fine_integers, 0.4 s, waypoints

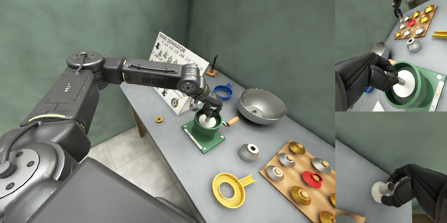R 578 -596 804, 0 1 -100, 79 -62 0, 35, tips 13 15 104, 20 63 105, 5 63 105, -9 33 56, -18 33 50. L 494 42 915, 5 -3 -100, -52 85 -5, 4, tips 15 -31 103, 21 -43 104, 4 -52 105, -8 -36 47, -18 -35 43. Base. Head 28 50. Camera 116 35 1339, 56 30 -77, 47 -88 0
57772,-59554,80361,-28212,-13724,-47,3545,1289,1540,10411,1963,6341,10502,536,6348,10507,-852,3347,5581,-1820,3267,4965,49392,4209,91521,-8480,29865,-656,431,1459,-3066,10287,2134,-4334,10382,374,-5180,10459,-814,-3588,4723,-1836,-3517,4274,0,0,0,4856,8799

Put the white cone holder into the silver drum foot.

58020,-59577,80180,-28209,-13717,-3,3545,1285,1538,10407,1960,6347,10500,532,6343,10483,-854,3352,5597,-1798,3265,4951,49582,4178,91353,-8523,29968,-490,0,1830,-6582,8083,1534,-2821,9513,375,-3097,9384,-821,-3606,4720,-1810,-3519,4267,1,-7,-1,4856,8799
